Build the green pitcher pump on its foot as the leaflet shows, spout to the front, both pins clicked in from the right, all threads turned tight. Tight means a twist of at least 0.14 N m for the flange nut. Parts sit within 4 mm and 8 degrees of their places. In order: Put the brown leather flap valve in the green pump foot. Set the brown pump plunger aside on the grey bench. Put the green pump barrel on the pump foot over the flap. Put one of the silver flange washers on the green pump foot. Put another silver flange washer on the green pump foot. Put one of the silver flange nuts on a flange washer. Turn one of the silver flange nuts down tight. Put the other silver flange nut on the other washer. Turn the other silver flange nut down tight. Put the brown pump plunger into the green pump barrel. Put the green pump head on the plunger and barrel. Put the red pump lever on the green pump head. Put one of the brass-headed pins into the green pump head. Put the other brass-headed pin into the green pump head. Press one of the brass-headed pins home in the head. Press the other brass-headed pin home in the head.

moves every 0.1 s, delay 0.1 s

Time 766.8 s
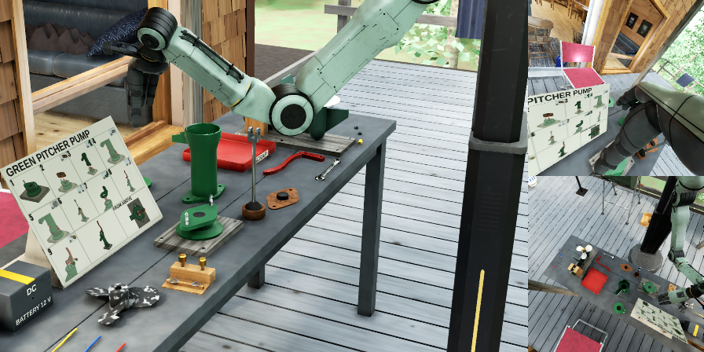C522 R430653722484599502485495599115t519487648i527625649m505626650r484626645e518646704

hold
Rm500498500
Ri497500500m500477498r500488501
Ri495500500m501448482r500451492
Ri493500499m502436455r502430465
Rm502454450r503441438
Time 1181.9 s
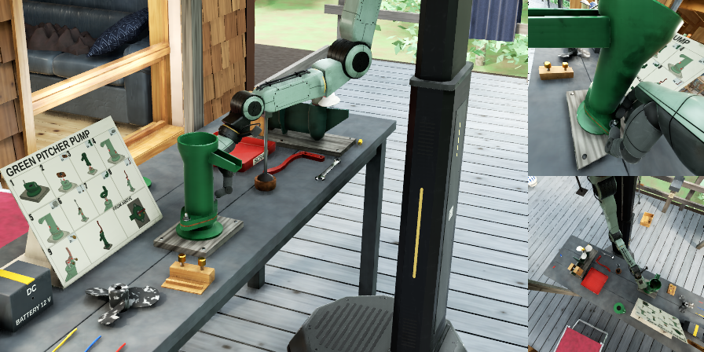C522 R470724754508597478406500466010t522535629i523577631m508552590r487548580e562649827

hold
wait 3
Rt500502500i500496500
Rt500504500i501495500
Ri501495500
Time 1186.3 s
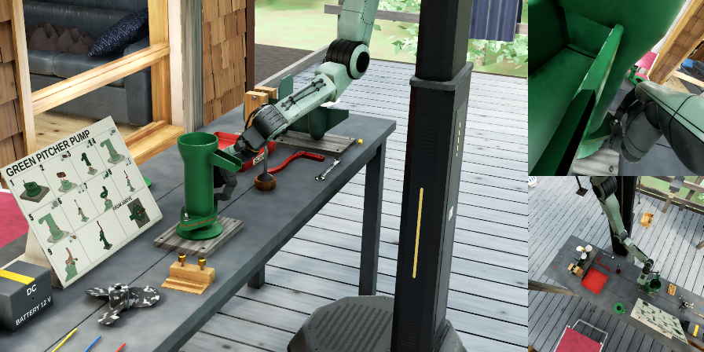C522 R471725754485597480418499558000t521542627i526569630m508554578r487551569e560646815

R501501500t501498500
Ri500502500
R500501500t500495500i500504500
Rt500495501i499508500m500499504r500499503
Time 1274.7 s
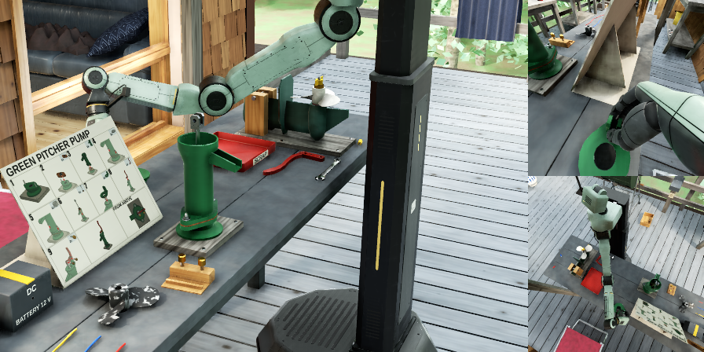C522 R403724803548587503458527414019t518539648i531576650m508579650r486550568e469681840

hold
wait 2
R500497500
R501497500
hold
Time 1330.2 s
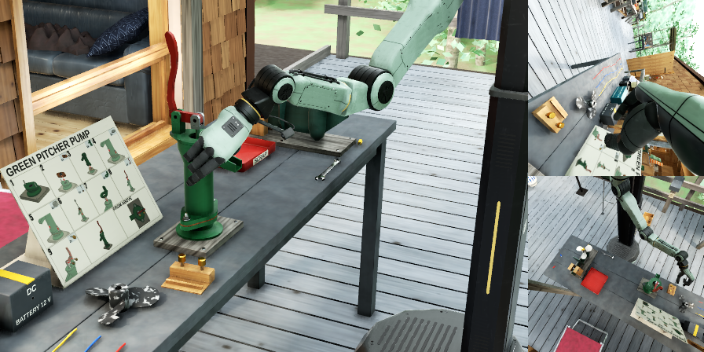C522 R468680685440577522466500406019t520530648i520582650m508553590r487548580e569651761

R501520500e501520500
R500519500e500519500
R500519500e500519500
R500519500e500519500
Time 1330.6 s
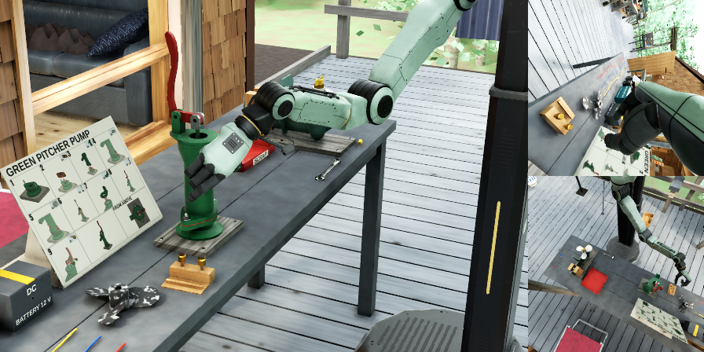C522 R468689684440577522466500406019t520530648i520582650m508553590r487548580e569660760

R500518500e500519500
R500518500e500520500
R500520501e500521500
R500520501e500521500
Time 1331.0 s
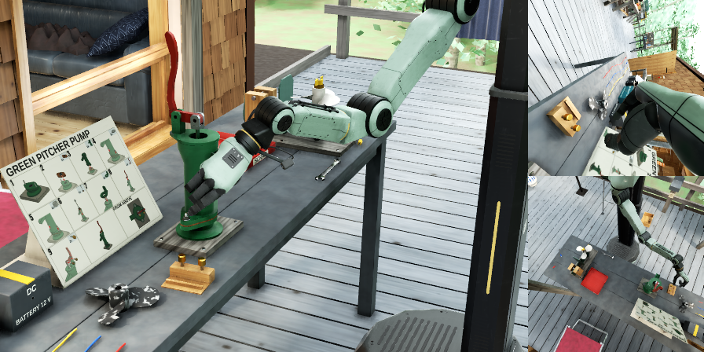C522 R468698684440577522466500406019t520530648i520582650m508553590r487548580e569671760

R500520500e500521500
R500521500e500521500
R500521500e501521500
R500521500e501521500
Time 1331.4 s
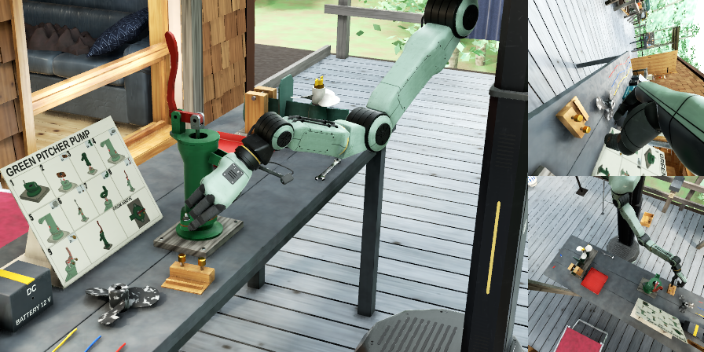C522 R468707684440577522466500406019t520530648i520582650m508553590r487548580e569678760

R500521500e500521500
R500518500e500520500
R500515500e500519499
R500511500e500516499
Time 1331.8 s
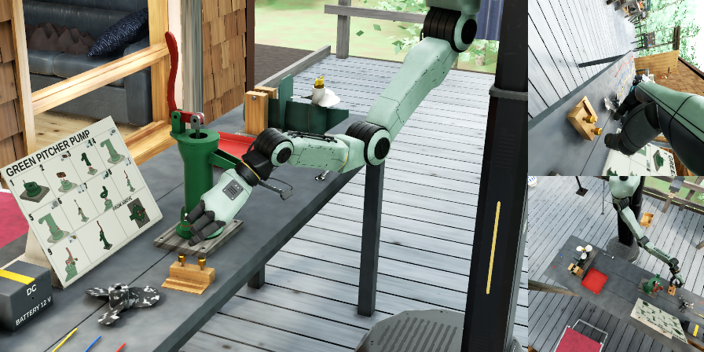C522 R468716684440577522466500406019t520530648i520582650m508553590r487548580e569688760

R501508500e500510500
R500504500
hold
R500500501
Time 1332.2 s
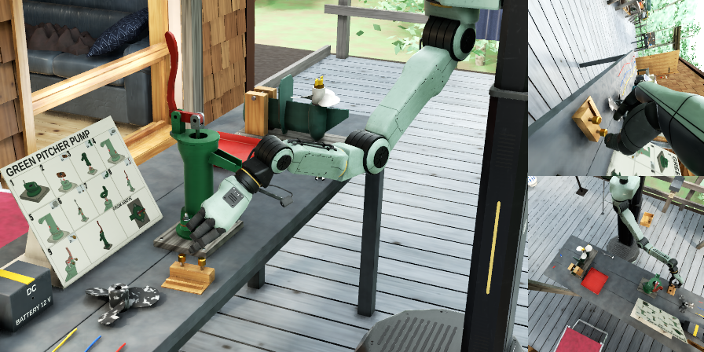C522 R468719684440577522466500406019t520530648i520582650m508553590r487548580e569692760

hold
hold
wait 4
R492508502
R484516505
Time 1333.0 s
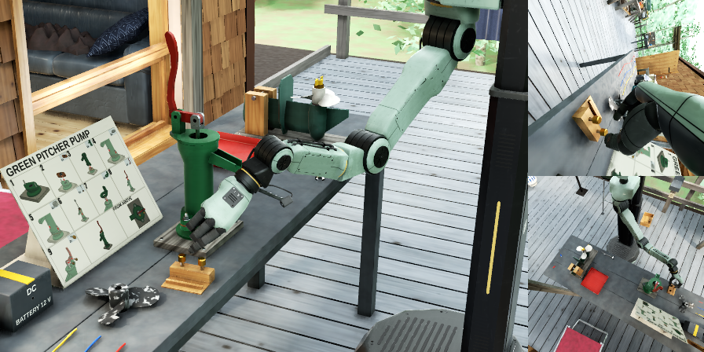C522 R467721685440577522466500406019t520530648i520582650m508553590r487548580e568692760

R482518506
R485516505
R489512505
R493509503
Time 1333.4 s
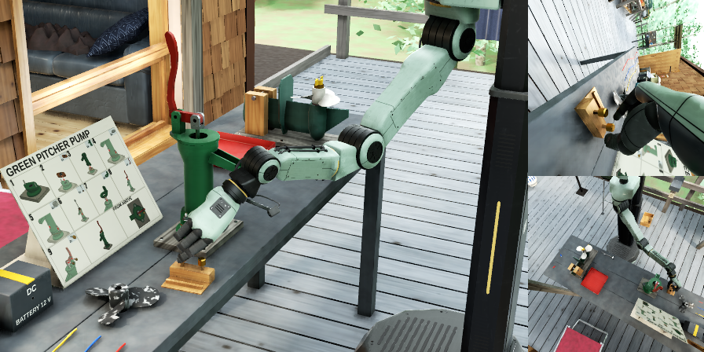C522 R460728687440577522466500406019t520530648i520582650m508553590r487548580e565689761

R497505502
R499502501
hold
hold
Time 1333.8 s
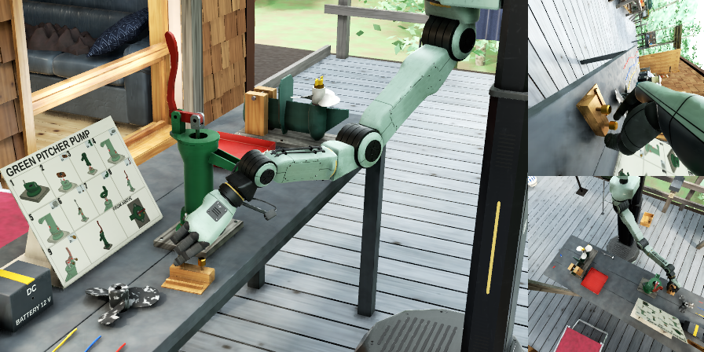C522 R459729687440577522466500406019t520530648i520582650m508553590r487548580e564689761

Rt500502500
Rt500505500i500497500
hold
Rt500504500i501497500
Rt500503500i501496500
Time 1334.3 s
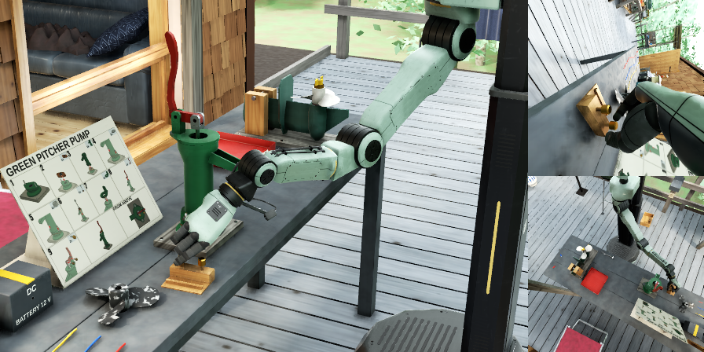C522 R459729687440577522466500406013t520534648i520580650m508552589r487548580e564689762

Rt499503500
Rt500503500i500497500
Rt500503500i500497500
Rt500503500i500497500
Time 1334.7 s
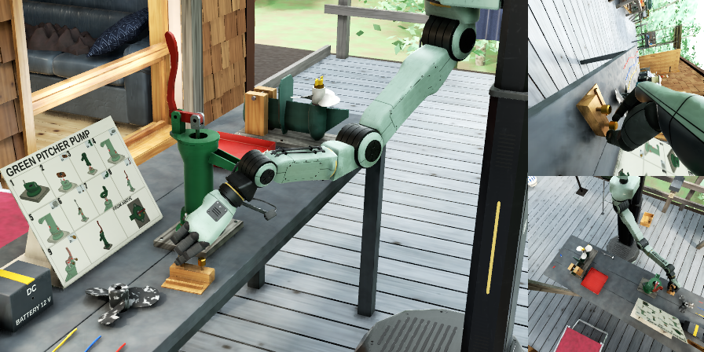C522 R459729687440577522466500406008t519537648i521576650m508552589r487548580e564689762

Rt500503500i500497500
Rt500503500i500496500
Rt500499500i500501500
Rt501505498i501495498m500500499r500501499
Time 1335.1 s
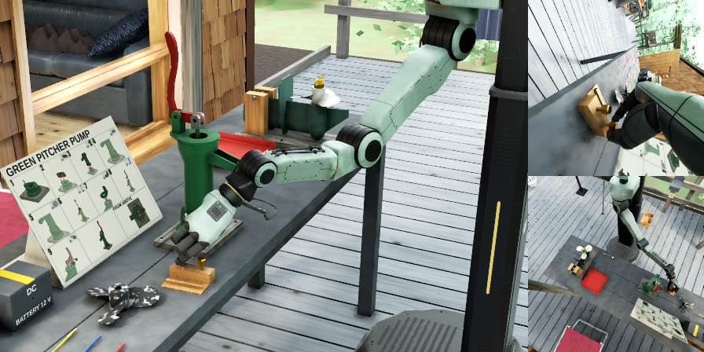C522 R459729687440577522466500406004t520540649i521574650m508552589r487548580e564689762

Rt501512496i502488496m500500496r500500497
Rt501517495i502484495r500500496
Rm500500496
Rm500500496r500500497
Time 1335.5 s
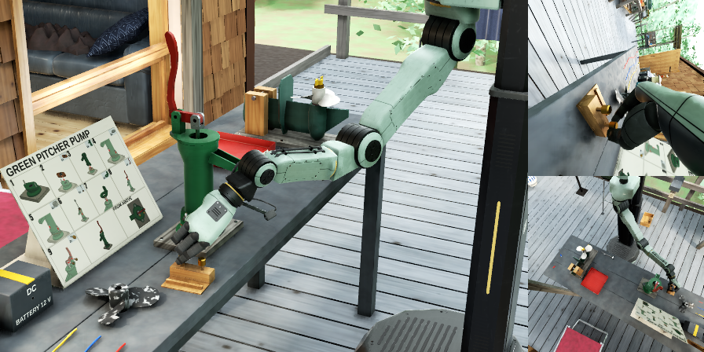C522 R459729687440577522466500406002t519541648i521572649m508553586r487548576e564689762

Rt502515495m500500496r500500497
Rm500500496r500500497
R500498500m500500496r500501497
R500490500r500501497
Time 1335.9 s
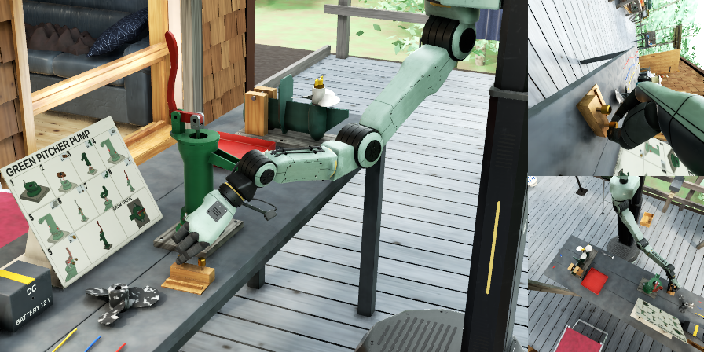C522 R459729687440577522466500406001t519542648i521573650m508553581r487548573e564689762

R500479500m500500497r500501497
R503468500498500500500m500501497r500501497
R506460501496502500500
R510456505491504500500
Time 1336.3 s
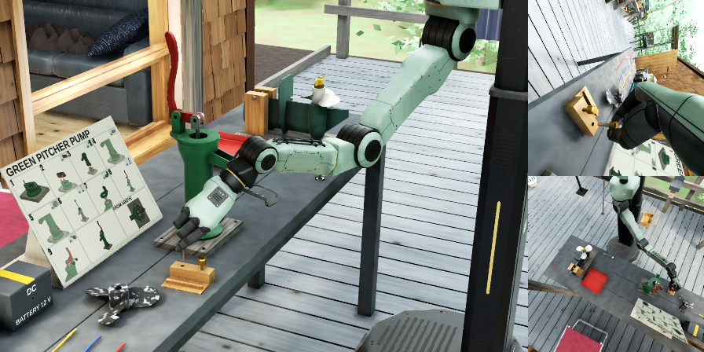C522 R460718687439577520466498406002t519542648i521573650m508554577r487550569e564688761

R513456508487506499500m500500499r500502499
R513458513485507499500
R512460517484507499500
R511462522483508499500
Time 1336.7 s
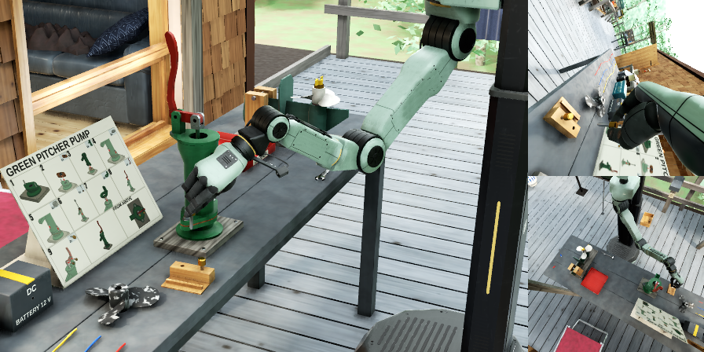C522 R465699691441580509458479412002t519542648i521573650m508554576r487552567e567693765

R510464525483508499500
R509466527483508500500
R508467530483507500500
R508467532483507500500
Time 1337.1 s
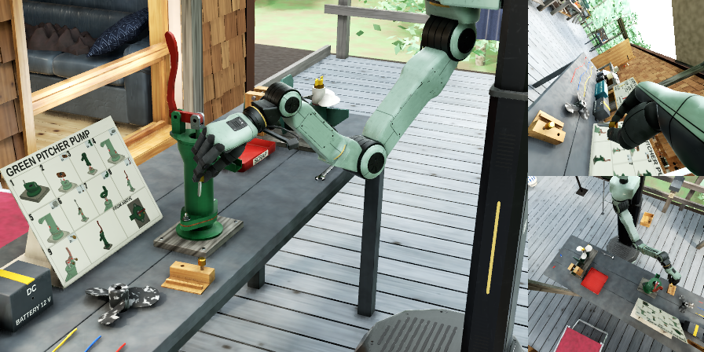C522 R470683702442581494448458426002t519542648i521573650m508554576r487552567e569700771

R507468533484508500500
R508469534484508501500
R508469535483507501500
R507471537483507501500
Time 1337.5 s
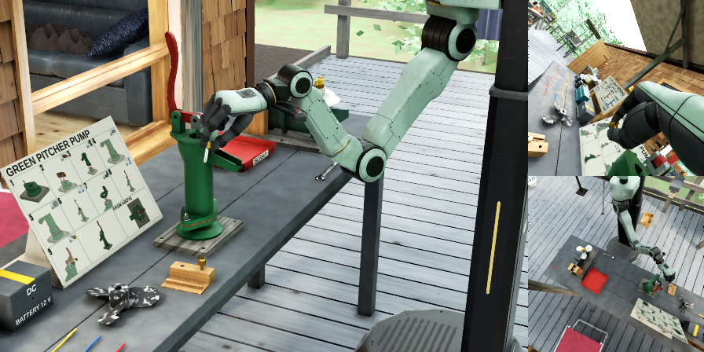C522 R473669716440577480442440445002t519542648i521573650m508554576r487552567e570706779

R507472538483507502500
R506474538483507502500
R505476539483507502500
R504480539483507502500
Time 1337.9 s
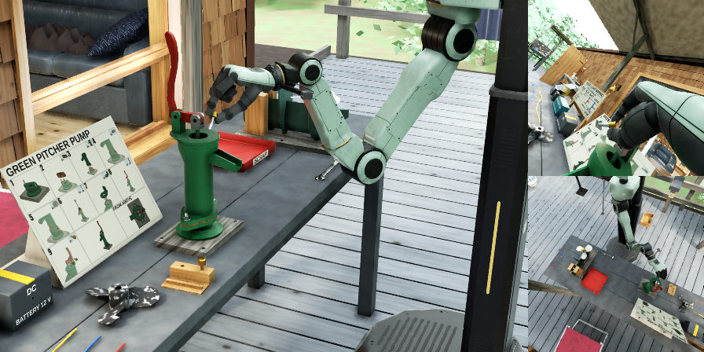C522 R476656732435569466439427469002t519542648i521573650m508554576r487552567e571710787

R503482539483507502500
R501487539483507502500
R498493538483507503500
R492503538483507503500
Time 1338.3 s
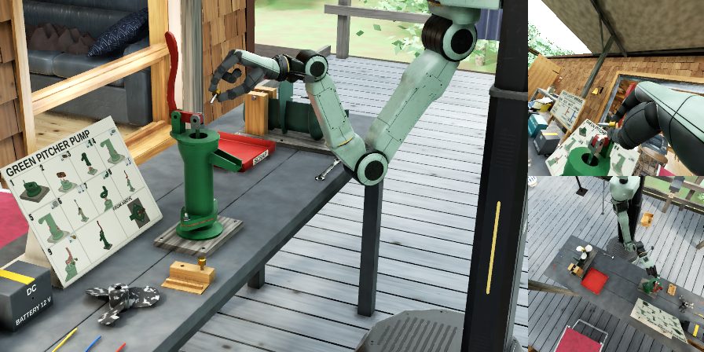C522 R477649749430556457439421496002t519542648i521573650m508554576r487552567e574715795

R487513537484507503500
R482523532486506503500
R479529524489505503500
R479528512493503502500
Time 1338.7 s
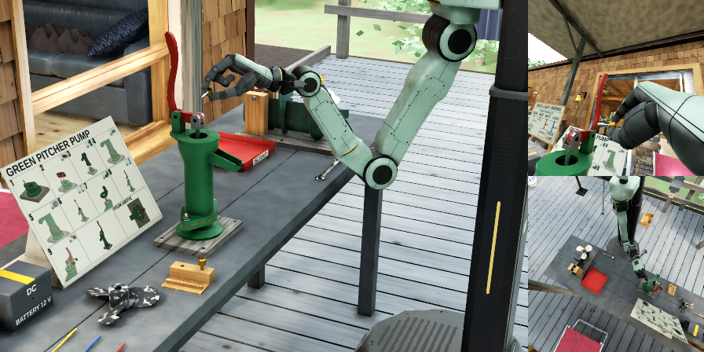C522 R468657765423542451443420521002t519542648i521573650m508554576r487552567e584723806

R482523501496502501500
R486513491
R490504485
R495500489
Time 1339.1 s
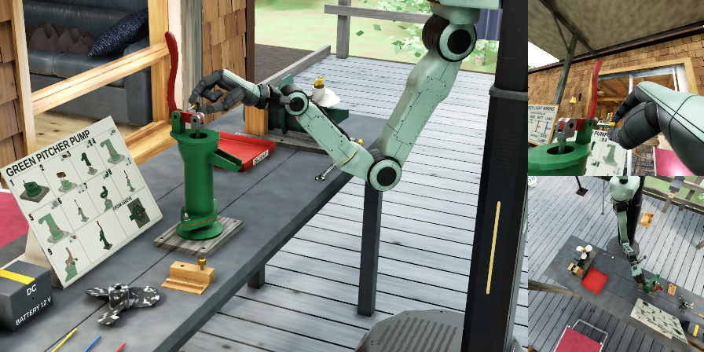C522 R462663763422539451444421525002t519542648i521573650m508554576r487552567e585723806

hold
hold
hold
hold
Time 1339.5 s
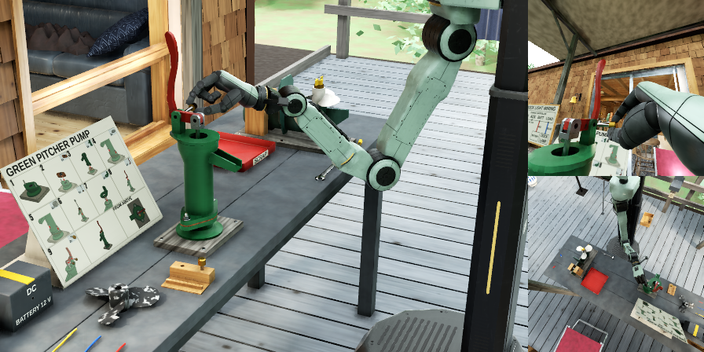C522 R461663761422539451444421525002t519542648i521573650m508554576r487552567e584722804

R500500499
hold
hold
hold
R498501498499502500500
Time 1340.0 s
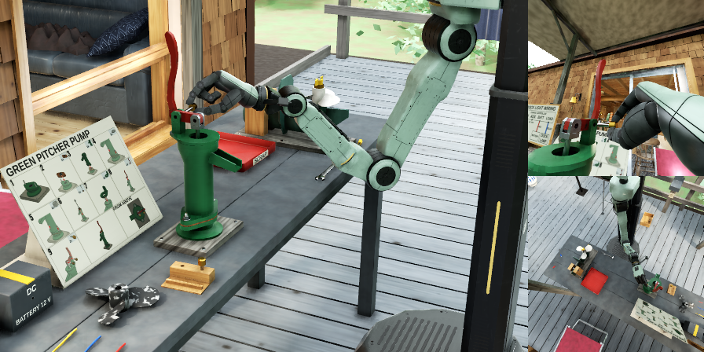C522 R461663761422539451444421525002t519542648i521573650m508554576r487552567e584722804

R497502496499503500500
R497501495500503500500
R498501497500503500500
R499501498500502500500
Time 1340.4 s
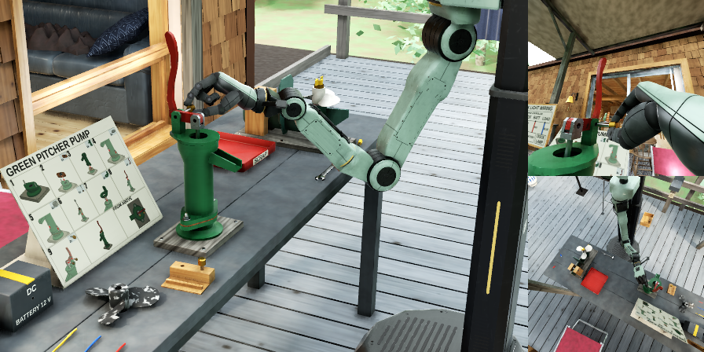C522 R460664760420539454446421528002t519542648i521573650m508554576r487552567e584722803

hold
hold
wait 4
R499500498
R498500496501501500500
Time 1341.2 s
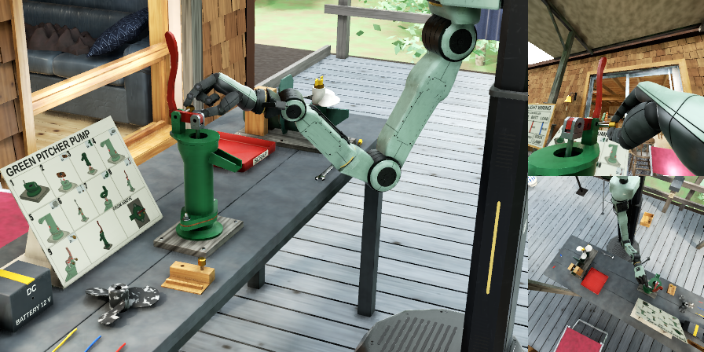C522 R460664759420539455446421529002t519542648i521573650m508554576r487552567e584722802

R497499495
R497499494
R497500494t504514496i503484495
R497501493
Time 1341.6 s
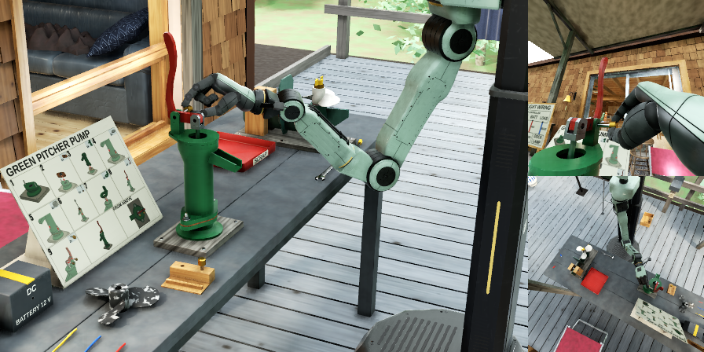C522 R459664757419539456446421528002t519542648i521573650m508554576r487552567e583721801

R497500494
R498499495
R498499495
R497500494
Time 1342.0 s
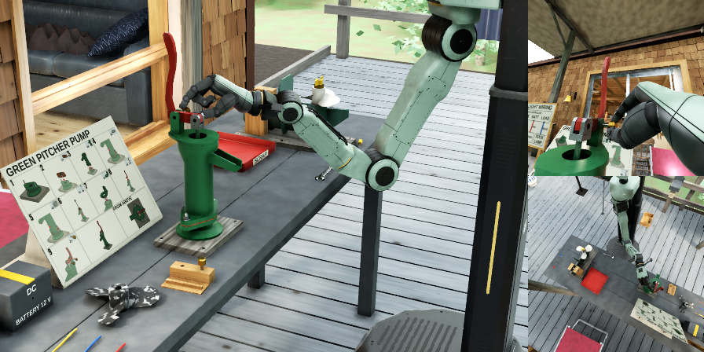C522 R457664754419539456446421528002t520542648i522572650m508554576r487552567e582720800

hold
hold
hold
hold
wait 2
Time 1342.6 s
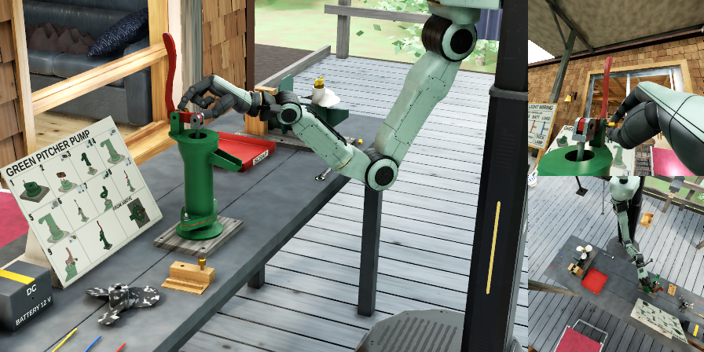C522 R457664754419539456446421528002t520542648i522572650m508554576r487552567e582720799

Rt501507498i501492498
Rt499500500i500499500
Rt500499500i500501500
hold
Rt501500500i500501500
